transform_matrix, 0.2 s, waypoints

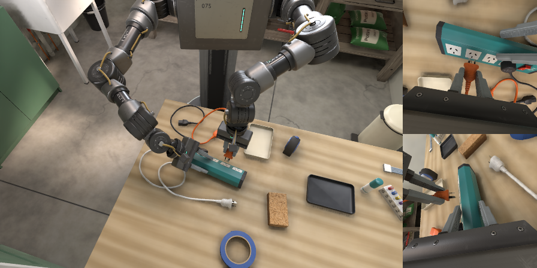R 638 -47 854, 9 78 -62, 86 -37 -34, 42. L 592 38 873, 13 -6 -99, -40 -92 0, 26. Base. Camera 1014 -47 1667, -53 -3 -85, -4 100 -1
right matrix: 0.496 0.863 0.092 0.638 0.506 -0.374 0.777 -0.047 0.705 -0.339 -0.622 0.854; gripper: 0.042
left matrix: 0.907 -0.400 0.129 0.592 -0.396 -0.917 -0.057 0.038 0.141 0.000 -0.990 0.873; gripper: 0.026
base: 0.000 0.000 0.000

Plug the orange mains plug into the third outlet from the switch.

right matrix: 0.500 0.862 0.086 0.637 0.517 -0.377 0.769 -0.047 0.695 -0.339 -0.634 0.846; gripper: 0.033
left matrix: 0.908 -0.399 0.127 0.594 -0.395 -0.917 -0.057 0.038 0.139 0.001 -0.990 0.873; gripper: 0.000
